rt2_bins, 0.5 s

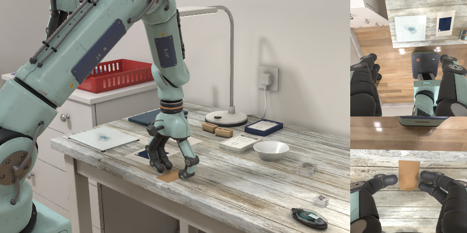R 584 -129 9, 0 1 -100, 4 100 1, 50, tips 0 -37 160, 15 35 162, -15 35 162. L 551 279 312, 0 0 -100, 0 -100 0, 152, tips 0 92 177, 15 -91 178, -15 -91 178. Camera -270 -1012 538, 67 68 -29, 71 -71 -3

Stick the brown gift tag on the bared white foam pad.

0 128 128 123 128 128 128 185 128 132 126 128 124 127 128 125 127 128 128 128 128 128 128 0 128 128 128 128 128 128 128 128 128
